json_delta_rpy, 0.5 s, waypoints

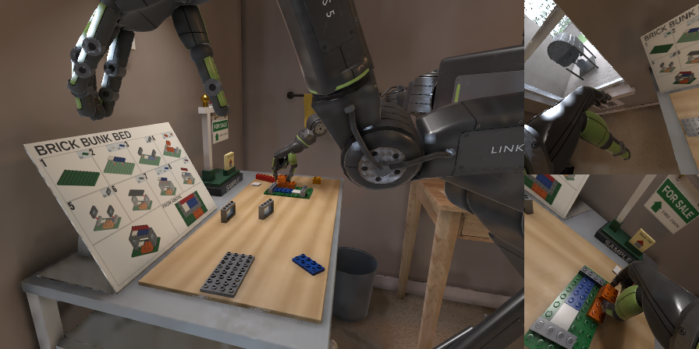R 338 -562 54, 6 3 -100, 94 -33 4, 15, tips 16 26 124, 14 69 126, 7 45 63, -10 43 56, -22 42 51. L 582 135 337, 0 0 -100, -100 0 0, 96, tips 15 12 123, 21 -106 124, 4 -106 125, -13 -107 122, -28 -104 102. Base. Camera 510 443 348, -9 -96 -27, -100 9 0

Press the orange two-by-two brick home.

{"right": {"position": {"x": -22.2, "y": 6.9, "z": 23.0}, "rotation": {"roll": 0.1, "pitch": 0.1, "yaw": 0.0}, "grip": 0.26, "thumb": {"thumb_x": -0.9, "thumb_y": -7.1, "thumb_z": 0.0}, "index": {"index_x": -0.1, "index_y": 6.3, "index_z": 0.0}, "middle": {"middle_x": 0.0, "middle_y": -2.0, "middle_z": 7.0}, "ring": {"ring_x": 0.0, "ring_y": -2.3, "ring_z": 7.7}, "little": {"little_x": 1.2, "little_y": -2.5, "little_z": 6.4}}, "base": {"forward": 0.0, "left": -0.1, "turn_left": 0.0}}
